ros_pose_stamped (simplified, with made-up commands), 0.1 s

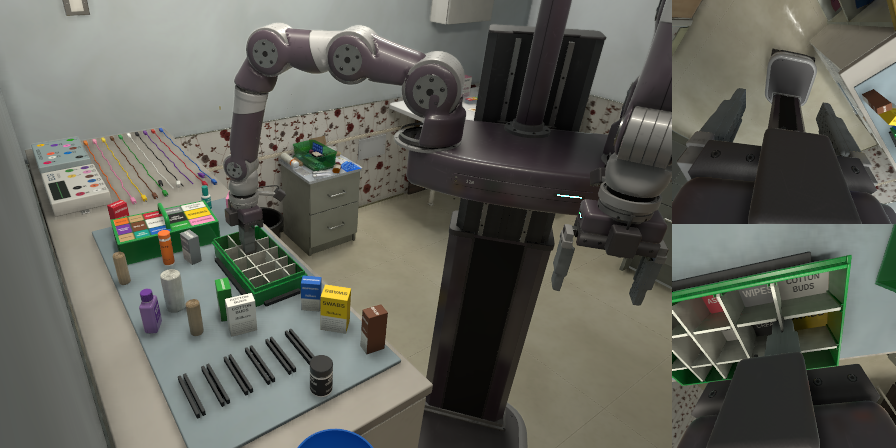R 62 -600 52, 0 -1 -100, -63 -78 0, 2. L 335 100 299, 0 0 -100, 0 -100 0, 94. Base. Camera 977 -102 718, -83 -24 -50, -29 96 2
right_pose: {position: {x: 0.0622, y: -0.5998, z: 0.0523}, orientation: {x: 0.943, y: -0.334, z: 0.001, w: 0.002}}
right_gripper: {position: 0.0017}
left_pose: {position: {x: 0.3349, y: 0.1002, z: 0.2988}, orientation: {x: -1.000, y: 0.000, z: 0.001, w: 0.001}}
left_gripper: {position: 0.0940}
base: {forward: 0.0000, left: 0.0000, turn_left: 0.000}

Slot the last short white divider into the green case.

right_pose: {position: {x: 0.0620, y: -0.5997, z: 0.0467}, orientation: {x: 0.943, y: -0.334, z: 0.000, w: 0.002}}
right_gripper: {position: 0.0025}
left_pose: {position: {x: 0.3351, y: 0.0997, z: 0.2989}, orientation: {x: -1.000, y: 0.000, z: 0.001, w: 0.002}}
base: {forward: -0.0001, left: -0.0001, turn_left: 0.000}
